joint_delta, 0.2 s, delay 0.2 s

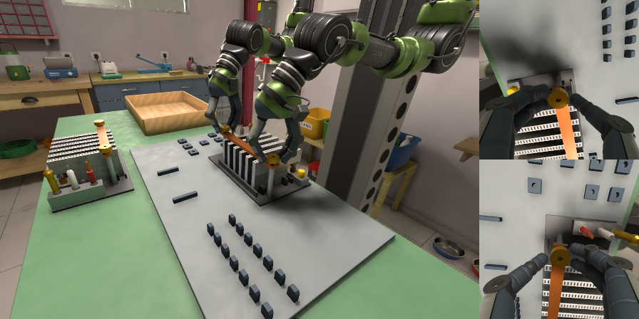R joints -23 2 97 -8 -59 -166, 514 -52 131, 0 1 -100, -98 -19 0, 30, tips 0 -24 146, 12 23 147, -12 22 147. L joints -7 -2 102 7 -60 169, 513 161 130, 0 0 -100, 96 -28 0, 29, tips 0 23 146, 12 -22 146, -12 -23 146. Torso joints 832. Base. Camera 804 479 348, -48 -74 -47, -85 53 2

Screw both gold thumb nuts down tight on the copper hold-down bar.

R501500498500501500498t500503500i500497500m500498500 L499500500500500499498t500497499i500502500m500503500 B500500500
